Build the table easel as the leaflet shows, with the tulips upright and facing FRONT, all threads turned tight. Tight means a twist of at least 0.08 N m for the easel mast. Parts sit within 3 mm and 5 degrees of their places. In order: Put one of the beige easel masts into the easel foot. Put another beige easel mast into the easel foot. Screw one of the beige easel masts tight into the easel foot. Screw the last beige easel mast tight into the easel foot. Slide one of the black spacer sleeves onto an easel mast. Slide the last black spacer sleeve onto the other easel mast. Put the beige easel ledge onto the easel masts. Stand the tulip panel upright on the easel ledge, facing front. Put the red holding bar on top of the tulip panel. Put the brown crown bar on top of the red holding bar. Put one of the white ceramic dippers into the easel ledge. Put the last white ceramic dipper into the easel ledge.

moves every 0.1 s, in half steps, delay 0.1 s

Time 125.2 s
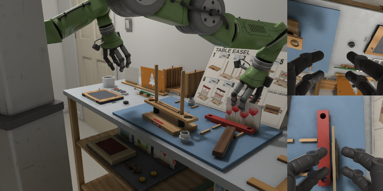C517 R584572453479594527579500562021t518481647i518518647m482518646r482481646e530496402 L471544503523594525427500568036t519526647i518474647m482474646r482526647e406508433

Rt500501500i500499500m500500501r500500501
Rt500501500i500498500m500498500r500502500
Ri500502502m500502502r500498502
Rt500503501i500497501m500497501r500503501
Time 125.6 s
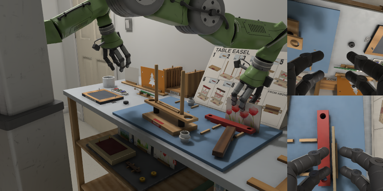C517 R584572454479594527579500562015t518484646i518515646m482516646r482484646e530496402 L471544503523594525427500568036t519526647i518474647m482474646r482526647e406508433

Rt500504500i500496500m500496500r500504500
Rt500504500i500495500m500495500r500505500
Rt500505500i500495500m500495500r500505500
Rt500504500i500495500m500495500r500505500
